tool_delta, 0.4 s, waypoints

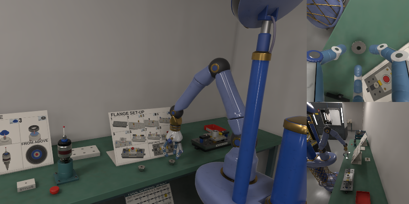R 139 579 1185, -1 100 1, -62 -1 78, 51, tips 0 -34 147, 29 17 146, -29 17 146. Base. Camera 641, 1 23 97, 100 -5 0

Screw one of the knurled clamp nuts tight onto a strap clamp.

R504500536500500500501t500500500i500500500m500500500
